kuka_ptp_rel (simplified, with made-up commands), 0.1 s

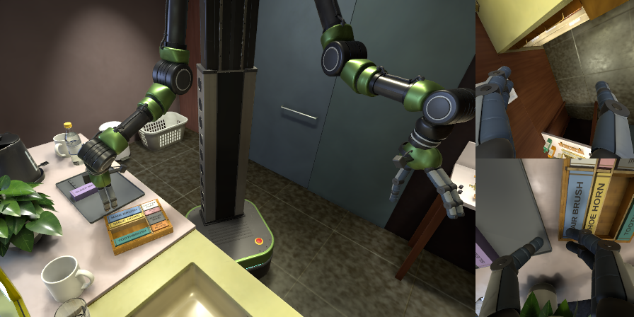R joints 54 3 66 -37 -83 -65, 232 -539 78, 2 1 -100, 94 34 2, 35, tips 0 -26 146, 12 25 147, -12 25 146. L joints 0 37 56 0 -104 0, 727 220 305, 48 0 -88, -88 0 -48, 126, tips 0 75 145, 12 -74 147, -12 -74 147. Torso joints 821. Base. Camera 1002 -383 711, -78 32 -54, 35 94 6

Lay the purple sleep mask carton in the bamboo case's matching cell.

R: PTP_REL {A1 3.58, A2 -0.16, A3 0.15, A4 -1.22, A5 2.73, A6 -3.31}
R: GRIP(34.4)
